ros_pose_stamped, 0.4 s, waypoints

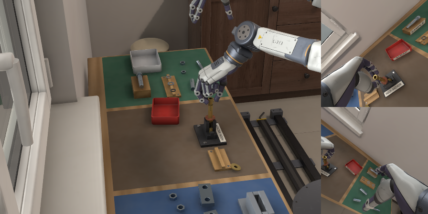R 559 -132 292, 0 0 -100, 100 0 0, 96, tips 15 -12 123, 21 106 124, 4 106 125, -13 107 122, -28 104 102. L 614 102 137, -1 1 -100, -100 7 1, 16, tips 15 -32 124, 24 -62 125, 6 -63 125, -10 -40 61, -22 -40 55. Camera 910 1275 867, -10 -84 -53, -99 14 -3
right_pose: {position: {x: 0.5593, y: -0.1317, z: 0.2924}, orientation: {x: -0.707, y: -0.707, z: 0.000, w: 0.001}}
right_gripper: {position: 0.0960}
right_thumb: {thumb_x: 0.0149, thumb_y: -0.0120, thumb_z: 0.1231}
right_index: {index_x: 0.0211, index_y: 0.1056, index_z: 0.1242}
right_middle: {middle_x: 0.0039, middle_y: 0.1063, middle_z: 0.1253}
right_ring: {ring_x: -0.0126, ring_y: 0.1067, ring_z: 0.1216}
right_little: {little_x: -0.0281, little_y: 0.1044, little_z: 0.1022}
left_pose: {position: {x: 0.6137, y: 0.1024, z: 0.1375}, orientation: {x: 0.682, y: -0.732, z: -0.006, w: 0.000}}
left_gripper: {position: 0.0157}
left_thumb: {thumb_x: 0.0154, thumb_y: -0.0318, thumb_z: 0.1241}
left_index: {index_x: 0.0237, index_y: -0.0621, index_z: 0.1252}
left_middle: {middle_x: 0.0064, middle_y: -0.0629, middle_z: 0.1255}
left_ring: {ring_x: -0.0098, ring_y: -0.0402, ring_z: 0.0609}
left_little: {little_x: -0.0218, little_y: -0.0398, little_z: 0.0547}

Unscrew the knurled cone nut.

right_pose: {position: {x: 0.5594, y: -0.1317, z: 0.2926}, orientation: {x: -0.707, y: -0.707, z: 0.000, w: 0.000}}
left_pose: {position: {x: 0.6145, y: 0.1030, z: 0.1374}, orientation: {x: 0.370, y: -0.929, z: -0.002, w: 0.002}}
left_gripper: {position: 0.0159}
left_thumb: {thumb_x: 0.0154, thumb_y: -0.0316, thumb_z: 0.1242}
left_index: {index_x: 0.0235, index_y: -0.0623, index_z: 0.1252}
left_middle: {middle_x: 0.0063, middle_y: -0.0636, middle_z: 0.1255}
left_ring: {ring_x: -0.0098, ring_y: -0.0403, ring_z: 0.0633}
left_little: {little_x: -0.0213, little_y: -0.0382, little_z: 0.0587}
